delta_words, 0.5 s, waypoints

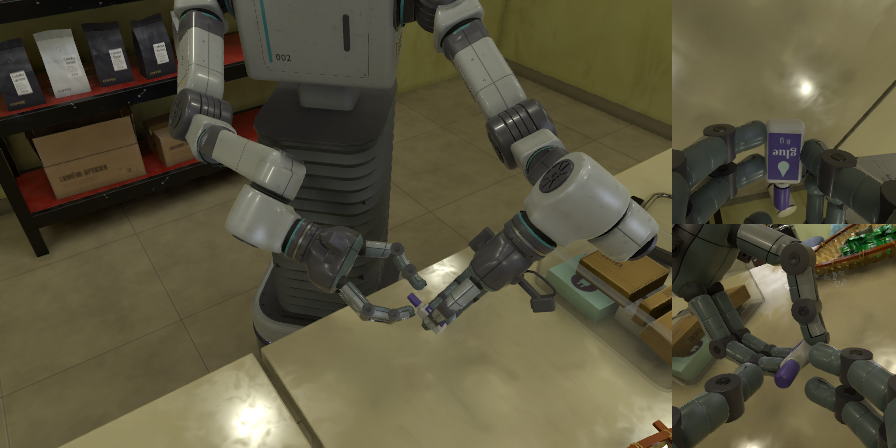R 90 518 494, 88 30 -36, -46 41 -79, 26, tips 0 -21 145, 12 23 147, -12 20 147. L 127 530 468, -60 80 -5, -48 -41 -77, 18, tips 0 18 145, 12 -18 146, -12 -17 146. Camera 610, -1 62 78, 100 2 0

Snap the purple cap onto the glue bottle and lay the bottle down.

R left 2 close 2t500500500i500497499m500499500 L right 0 close 15t500480491i500515495m500515495
